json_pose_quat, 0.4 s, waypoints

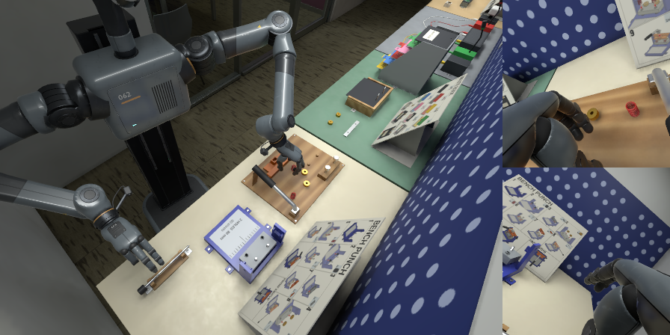R 479 -244 139, 49 8 -87, 86 13 50, 96, tips 17 -13 122, 29 106 123, 6 107 125, -13 40 67. L 480 334 62, 3 -4 -100, -78 -63 0, 37, tips 17 -20 124, 26 -74 125, 6 -74 124, -13 -40 67. Base. Camera 822 -183 874, -44 40 -80, 64 77 4
{"right": {"position": [0.479, -0.244, 0.139], "rotation": [0.166, 0.631, 0.732, 0.195], "gripper": 0.096, "thumb": [0.017, -0.013, 0.122], "index": [0.029, 0.106, 0.123], "middle": [0.006, 0.107, 0.125], "ring": [-0.013, 0.040, 0.067]}, "left": {"position": [0.480, 0.334, 0.062], "rotation": [0.012, 0.902, -0.432, 0.022], "gripper": 0.037, "thumb": [0.017, -0.020, 0.124], "index": [0.026, -0.074, 0.125], "middle": [0.006, -0.074, 0.124], "ring": [-0.013, -0.040, 0.067]}, "base": [0.000, 0.000, 0.000]}

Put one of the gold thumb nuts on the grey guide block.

{"right": {"position": [0.479, -0.245, 0.139], "index": [0.029, 0.106, 0.124]}, "left": {"position": [0.495, 0.387, 0.069], "rotation": [0.010, 0.915, -0.404, 0.023], "gripper": 0.038, "middle": [0.006, -0.074, 0.125]}}
